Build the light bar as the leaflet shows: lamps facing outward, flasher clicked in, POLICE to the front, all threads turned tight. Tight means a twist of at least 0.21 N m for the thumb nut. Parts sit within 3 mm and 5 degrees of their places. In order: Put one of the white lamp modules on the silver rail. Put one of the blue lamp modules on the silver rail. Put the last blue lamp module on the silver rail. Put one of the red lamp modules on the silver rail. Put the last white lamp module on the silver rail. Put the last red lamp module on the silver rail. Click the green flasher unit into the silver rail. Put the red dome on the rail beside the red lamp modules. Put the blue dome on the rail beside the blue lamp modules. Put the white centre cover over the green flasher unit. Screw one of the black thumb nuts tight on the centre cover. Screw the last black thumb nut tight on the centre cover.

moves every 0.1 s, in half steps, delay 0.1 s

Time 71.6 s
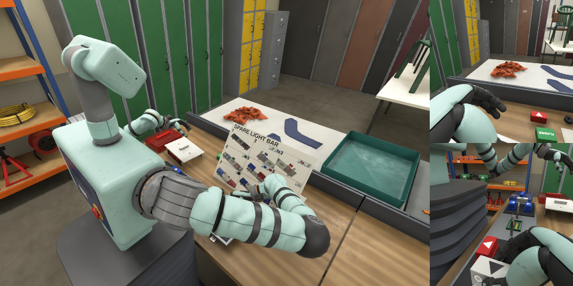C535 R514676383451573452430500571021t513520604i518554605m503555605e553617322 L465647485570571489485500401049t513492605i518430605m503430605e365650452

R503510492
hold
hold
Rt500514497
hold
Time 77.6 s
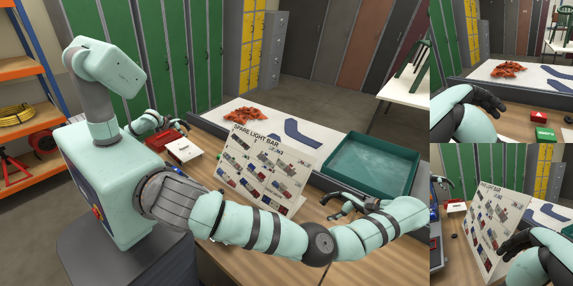C535 R591647365430571504506500600049t512508605i518570606m503570605e553615317 L465647485570571490485500401049t513492605i518430605m503430605e365650452

R496516501e501520499 L497518500e506526495
R497532500e503540497 L497534500e512550492
R499546499e504552496 L499546499e513562490
R500546500e503548494 L500546500500500500500e512560489
R497540500e503546492 L500542500e512556492
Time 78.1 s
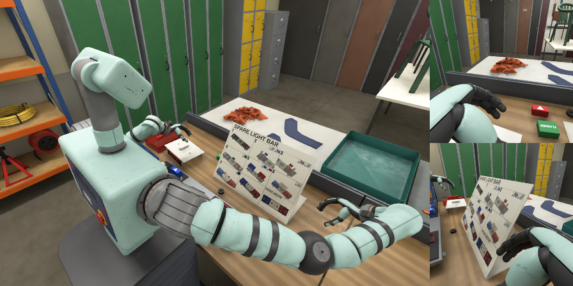C535 R591658365430571504506500600049t512508605i518570606m503570605e554625316 L465657485570571489485500401049t513492605i518430605m503430605e367662449

R496526498e505540487 L497528500e513550499
Re503524489 L496510498e513536502
Le508516500
hold
L496498498
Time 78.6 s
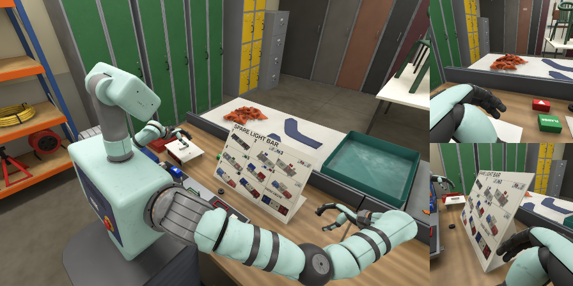C535 R591661365430571504506500600049t512508605i518570606m503570605e554630313 L465661485570571490485500401049t513492605i518430605m503430605e369670449

hold
Lt500501500i500499500m500499500
L511504509500504500500t500502500m500498500
L528512521501510501500
L547522532503518506500
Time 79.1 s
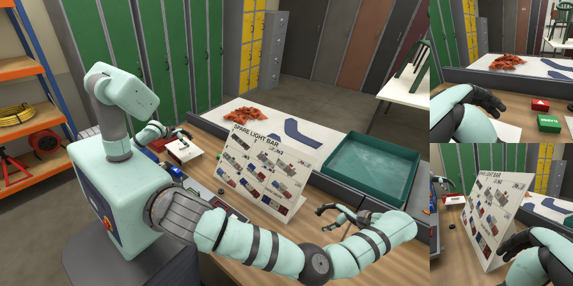C535 R590661365430571504506500600049t512508605i518570606m503570605e554630314 L469664487568572486480500402052t513493605i518429605m503428605e371669450

L565530543501524507500
L575534550501526507500
L581534553504528507500
L582534555504528507500
L581536553504528507500
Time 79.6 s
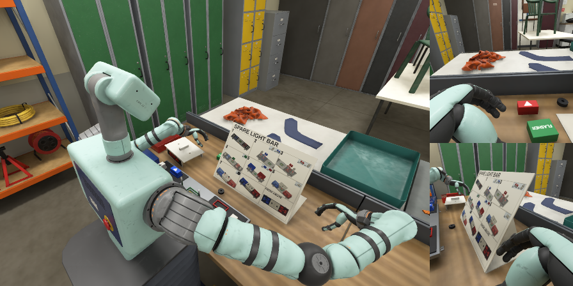C535 R591661365430571504506500600049t512508605i518570606m503570605e554630314 L491674501557577471455499411052t513493605i518429605m503428605e387663464

L581536553505528506500
L581534553505528506500
L572530547505524506500
L563526540506520503500
L547518530506516503500
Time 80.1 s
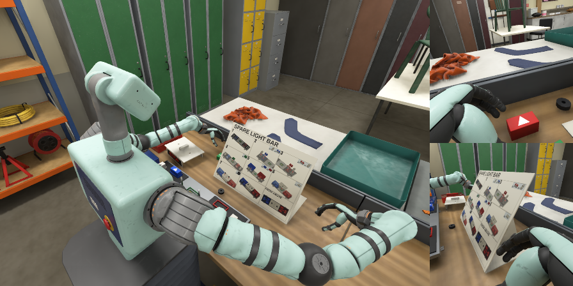C535 R591662365430571504506500600049t512508605i518570606m503570605e554630313 L509683513546581462437500423052t513493605i518429605m503428605e412653472

L531510518504510502500
L514504509503504500500
L503500503
L499498499500500500500
hold
